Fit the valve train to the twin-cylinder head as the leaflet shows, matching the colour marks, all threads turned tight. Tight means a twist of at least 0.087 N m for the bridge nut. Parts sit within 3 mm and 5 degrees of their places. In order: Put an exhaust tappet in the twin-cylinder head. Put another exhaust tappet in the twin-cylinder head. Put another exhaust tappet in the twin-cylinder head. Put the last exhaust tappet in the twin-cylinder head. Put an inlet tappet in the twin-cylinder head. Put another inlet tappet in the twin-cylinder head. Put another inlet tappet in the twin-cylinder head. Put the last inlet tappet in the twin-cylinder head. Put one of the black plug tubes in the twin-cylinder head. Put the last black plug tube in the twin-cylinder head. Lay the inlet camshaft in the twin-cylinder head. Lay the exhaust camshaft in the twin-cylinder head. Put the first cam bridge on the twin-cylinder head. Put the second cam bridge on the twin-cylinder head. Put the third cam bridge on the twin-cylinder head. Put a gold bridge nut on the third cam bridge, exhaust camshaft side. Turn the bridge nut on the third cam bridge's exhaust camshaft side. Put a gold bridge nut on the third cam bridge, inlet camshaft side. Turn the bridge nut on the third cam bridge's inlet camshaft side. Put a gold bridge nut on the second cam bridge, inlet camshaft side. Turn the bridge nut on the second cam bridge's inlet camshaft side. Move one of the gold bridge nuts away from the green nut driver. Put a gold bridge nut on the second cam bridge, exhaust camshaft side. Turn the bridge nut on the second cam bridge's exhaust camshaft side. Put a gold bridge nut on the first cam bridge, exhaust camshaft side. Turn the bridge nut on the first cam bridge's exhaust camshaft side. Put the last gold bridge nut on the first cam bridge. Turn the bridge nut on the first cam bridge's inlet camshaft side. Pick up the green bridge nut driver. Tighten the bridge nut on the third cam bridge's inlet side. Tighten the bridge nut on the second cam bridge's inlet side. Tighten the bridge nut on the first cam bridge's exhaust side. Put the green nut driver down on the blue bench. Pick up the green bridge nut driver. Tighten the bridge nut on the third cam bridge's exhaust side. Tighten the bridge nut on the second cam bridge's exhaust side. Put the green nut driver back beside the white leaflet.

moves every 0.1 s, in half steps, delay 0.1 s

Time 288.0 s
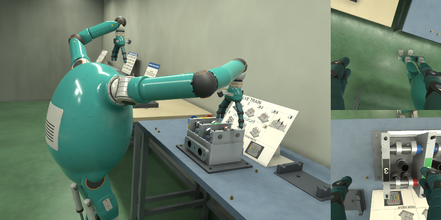C514 R576579546498600500457499590122t500430646i512569647m488569647e534533485 L426535708500600500562500422126t500575645i512426647m488426647e363511686

R494514445500512500500t500507500i500490499m500490499
R495520438500514500500t500505500i500489500m500489500
R493524438500516500500t500505500i500488500m500488500
R494526440500516500500t500505500i500488499m500488499
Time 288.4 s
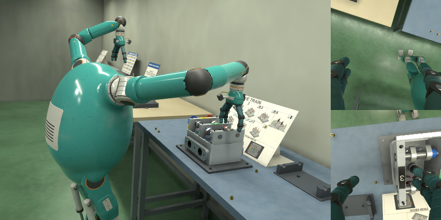C514 R575582535498600500465499594097t500442646i512555647m488555647e527530478 L426535707500600500562500422126t500575645i512426647m488426647e363511686

R496526441500516500500t500507500i500488495m500488495
R494528440500516500500t500508500i500488490m500488490
R494528440501516498500t500509499i500487485m500487485
R496528441500516500500t500509496i500489488m500489488
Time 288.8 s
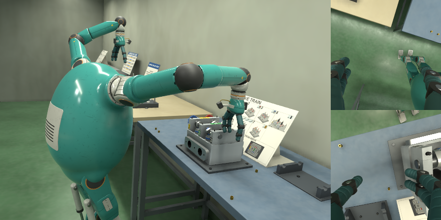C514 R574588521498600500477499597074t500449646i512540642m488540642e519526471 L426535708500600500562500422126t500575645i512426647m488426647e363511686

R495530443498518499500t500509492i500490493m500490493
R495532443498518499500t500509489i500490498m500490498
R493532442500516500500t500512487i500489500m500489500
R495530443500516500500t500511491i500495500m500495500
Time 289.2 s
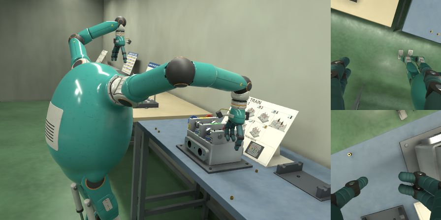C514 R573595508499600500490500600049t500461639i512527631m488527631e512522467 L426535708500600500562500422126t500575645i512426647m488426647e363511686

R495532443501516498500t500509495i500495500m500495500
R497534444501516498500t500506499
R496534446498516499500t500505500
R494536445498518499500t500508500
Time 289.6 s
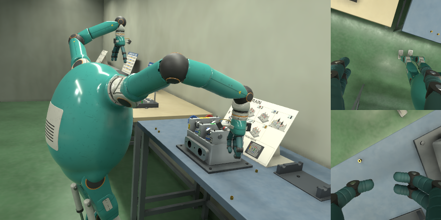C514 R572602496499600501502499600030t500472630i512520631m488520631e508519465 L426535707500600500562500422126t500575645i512426647m488426647e363511686

R495538447500518500500t500504499i500498499m500498499
R497540448500516500500t500503500i500499500m500499500
R496542450500516500500t500501499i500498499m500498499
R496544452501514498500t500505497i500496498m500496498
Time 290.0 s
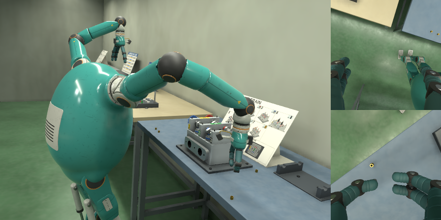C514 R571611484499600500516500599023t500478629i512518630m488518630e507519465 L426535707500600500562500422126t500575645i512426647m488426647e363511686

R496546456499512497500t500501500i500499500m500499500
R499546469498510499500t500501501i500501501m500501501
R499544482500508500500
R500536491m500502501
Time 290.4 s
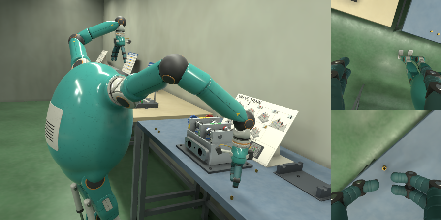C514 R570622474500600500526500597019t500480629i512517630m488516630e509521465 L426535707500600500562500422126t500575645i512426647m488426647e363511686

R499526497i500501500
R500512500
hold
R500500500
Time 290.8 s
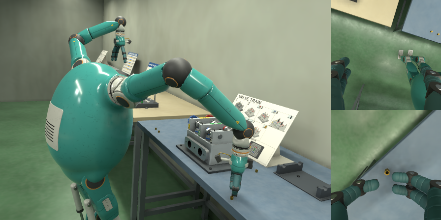C514 R570627473500600501527499596020t500480630i512518631m488518631e511523465 L426535707500600500562500422126t500575645i512426647m488426647e363511686

hold
R498502499500504500500
R493514501500526500500
R489528504499544502500
R494532504499532502500
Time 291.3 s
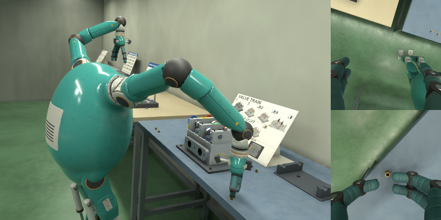C514 R569630474500600500543500590021t500480630i512518631m488518631e511523466 L426535707500600500562500422126t500575645i512426647m488426647e363511686

R497528501
R500514500
R500504500
R500500500
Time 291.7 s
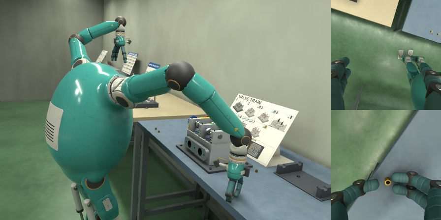C514 R569634474499600500548500588021t500480630i512518631m488518631e513525466 L426535707500600500562500422126t500575645i512426647m488426647e363511686

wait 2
R500504500
R500506500
R500508500
R500508500
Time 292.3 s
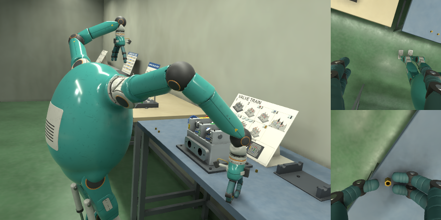C514 R569634474499600500547500588021t500480630i512518631m488518631e513525466 L426535707500600500562500422126t500575645i512426647m488426647e363511686

R500508500
R500500500
hold
hold
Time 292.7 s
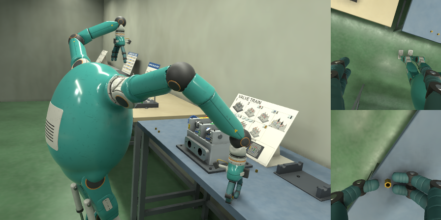C514 R568635474499600500547500588020t500480629i512518630m488518631e514526466 L426535708500600500562500422126t500575645i512426647m488426647e363511686

hold
Rm500501500
hold
R502500501t500505500i500495500m500495500
Rm500495500
R500502500t500505500
R500504500t500504500i500495500m500495500
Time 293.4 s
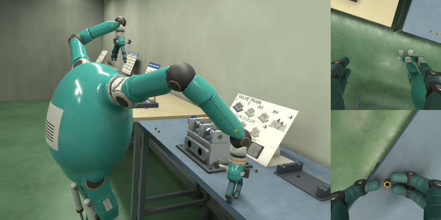C514 R569635474499600500547500588014t500484629i512515630m488515631e514526466 L426535707500600500562500422126t500575645i512426647m488426647e363511686

Ri500495500m500495500
Rt500503500
Rt500503500i500495500m500495500
Rt500504500i500495500m500495500
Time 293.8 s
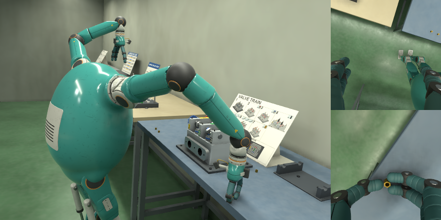C514 R569635474499600500547500588005t500488629i512510630m488510630e514526466 L426535708500600500562500422126t500575645i512426647m488426647e363511686

hold
Rt500499500i500501500m500501500
Rt500501499i500500499m500500499
Rt500501498i500499499m500499499
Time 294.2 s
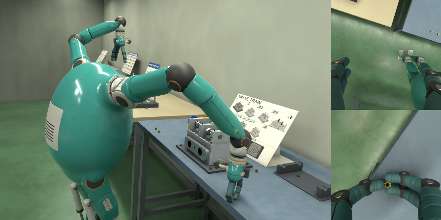C514 R569635474499600500547500588000t500490629i512507630m488507630e514526466 L426535708500600500562500422126t500575645i512426647m488426647e363511686

Rt500502499
R500500500
hold
hold
R500490500i500498500m500498500
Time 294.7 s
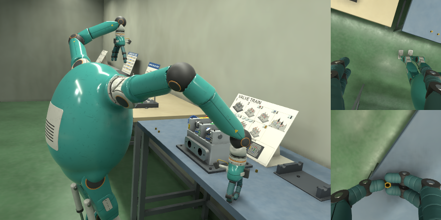C514 R569635474499600500547500588000t500490628i512506630m488507630e514526466 L426535708500600500562500422126t500575645i512426647m488426647e363511686

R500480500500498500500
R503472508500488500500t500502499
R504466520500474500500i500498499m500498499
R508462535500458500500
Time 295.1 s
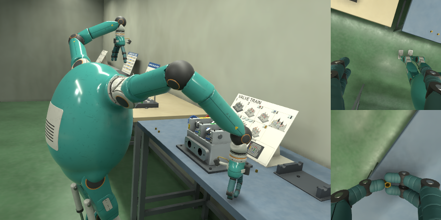C514 R569632475499600500544500590000t500490629i512506630m488506630e512524466 L426535707500600500562500422126t500575645i512426647m488426647e363511686

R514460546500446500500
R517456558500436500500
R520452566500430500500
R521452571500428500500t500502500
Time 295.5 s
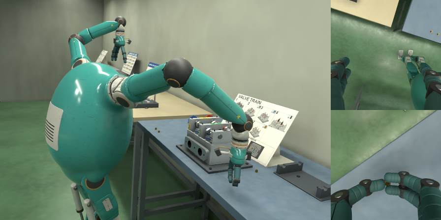C514 R572622484500600500506500600000t500491628i512505630m488505630e511522466 L426535707500600500562500422126t500575645i512426647m488426647e363511686

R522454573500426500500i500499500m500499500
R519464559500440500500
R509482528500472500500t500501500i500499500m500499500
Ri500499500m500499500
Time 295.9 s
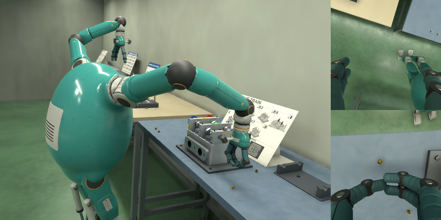C514 R576613499500600500455500589000t500493628i512504630m488504630e514524468 L426535708500600500562500422126t500575645i512426647m488426647e363511686

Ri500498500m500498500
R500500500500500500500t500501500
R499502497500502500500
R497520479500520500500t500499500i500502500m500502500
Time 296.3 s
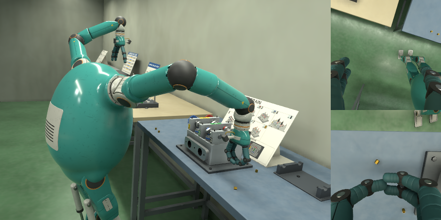C514 R577612500500600500453500588000t500493628i512503630m488503630e515524468 L426535707500600500562500422126t500575645i512426647m488426647e363511686

R493544457500538500500t500493501i500509500m500509500
R494558460500530500500t500489501i500513500m500513500
R496558476t500489501i500513501m500513501
R499538493
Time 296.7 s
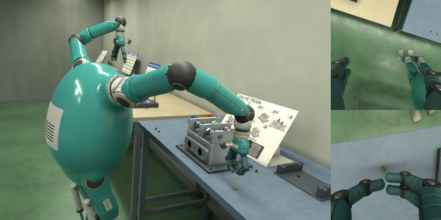C514 R575620493500600500470500595005t500488629i512510630m488510630e515525467 L426535707500600500562500422126t500575645i512426647m488426647e363511686

R501514498t500497500
hold
hold
hold
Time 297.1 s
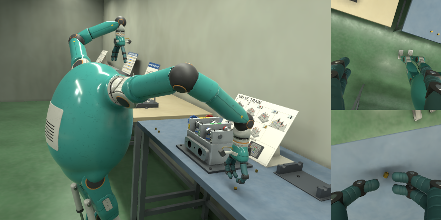C514 R575625492500600500471500596020t500481629i512518631m488518631e516526468 L426535708500600500562500422126t500575645i512426647m488426647e363511686

hold
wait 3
R498506499
R498514499
R500522500502502501500
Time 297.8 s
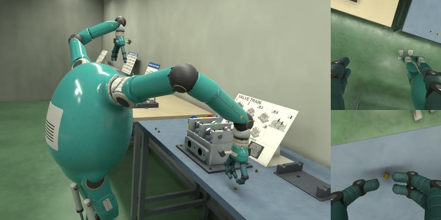C514 R575626492500600500471500596021t500481629i512518631m488518631e516526468 L426535707500600500562500422126t500575645i512426647m488426647e363511686

R500526500
R497526501
R500522500
R500518500500502500500
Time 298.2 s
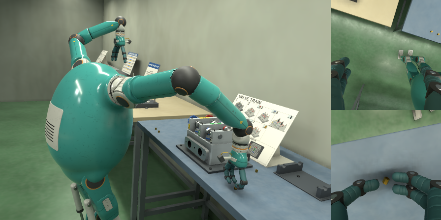C514 R575631492500600501472499596021t500481629i512518631m488518631e518529468 L426535707500600500562500422126t500575645i512426647m488426647e363511686

R500512500
R500506500
hold
hold
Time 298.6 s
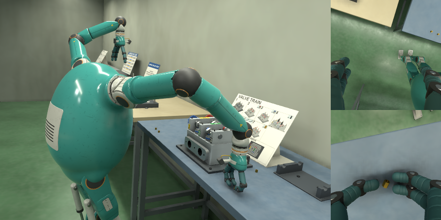C514 R575633492500600501472499596021t500481629i512518631m488518631e519530469 L426535707500600500562500422126t500575645i512426647m488426647e363511686

hold
R500502500
R500504500
R500506500
R500508500
R500508500
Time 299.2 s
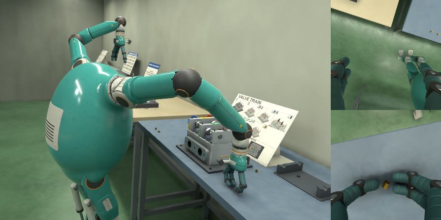C514 R575634492500600501472499596021t500481629i512518631m488518631e519530469 L426535707500600500562500422126t500575645i512426647m488426647e363511686

R500506500
R500500500
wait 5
Rt500503500i500497500m500497500
Rt500506500i500495500m500495500
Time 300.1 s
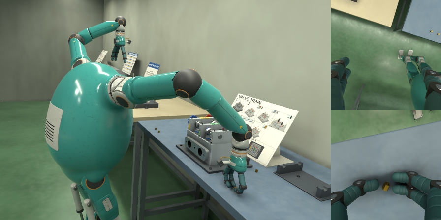C514 R575635492500600501472499596020t500481629i512518631m488518631e519531469 L426535707500600500562500422126t500575645i512426647m488426647e363511686

R500502500m500495500
Rt500504500i500495500m500495500
Rt500503500i500495500m500495500
Ri500495500m500495500
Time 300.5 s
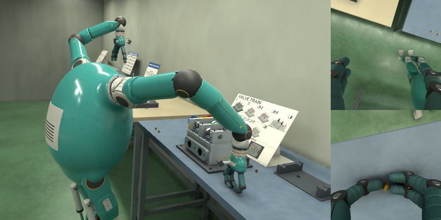C514 R575635492500600501472499596009t500486629i512512631m488513631e519531469 L426535708500600500562500422126t500575645i512426647m488426647e363511686

R500504500t500503500i500495500m500495500
Rt500499500i500495500m500499500
R500502500i500495500m500501500
Rt500501499i500500499m500498499
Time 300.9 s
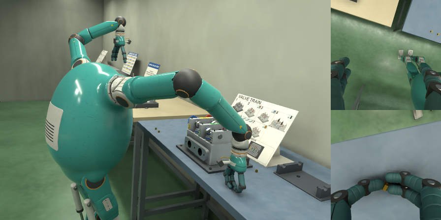C514 R575635492500600501472499596004t500487629i512507630m488510631e519531469 L426535708500600500562500422126t500575645i512426647m488426647e363511686

Rt500502499
Rt500503499i500502500m500497499
Ri500499500
Ri500499500
hold
R500500500
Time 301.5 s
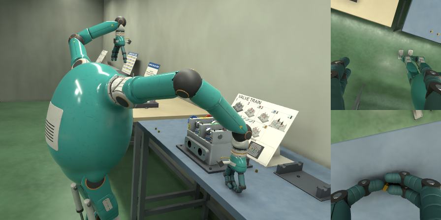C514 R575635492500600501472499596003t500488629i512506630m488509630e519531469 L426535707500600500562500422126t500575645i512426647m488426647e363511686

hold
hold
R502500501
hold
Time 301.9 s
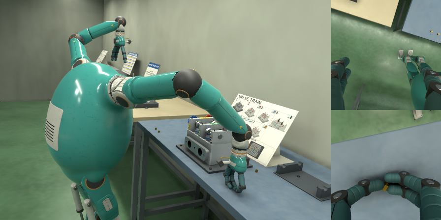C514 R575635492500600501472499596003t500488629i512506630m488509630e519531469 L426535707500600500562500422126t500575645i512426647m488426647e363511686

hold
hold
hold
R501500503
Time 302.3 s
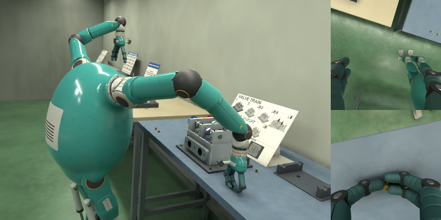C514 R575635492500600501472499596002t500488629i512506630m488509630e519531469 L426535707500600500562500422126t500575645i512426647m488426647e363511686

R501500503497498501500
hold
R500502500500500500500e500502500
Re498502499
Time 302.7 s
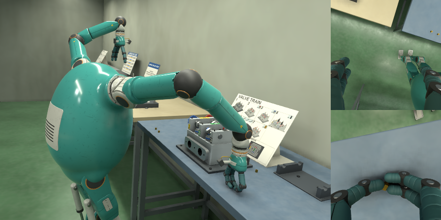C514 R575635493500600500472500596002t500489629i512506630m488509630e520531469 L426535708500600500562500422126t500575645i512426647m488426647e363511686

Re498502499
R499502502e500502500
Re502502501
Re502502501
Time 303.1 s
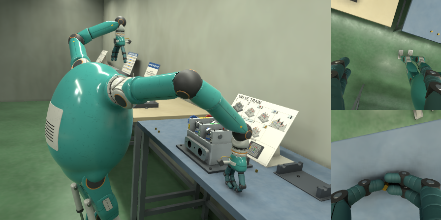C514 R575635493500600500472500596002t500489629i512506630m488509630e520531469 L426535708500600500562500422126t500575645i512426647m488426647e363511686

R499502502e502502501
R499502502500498500500e502502501
Re502502501
Re500502500
Re500504500
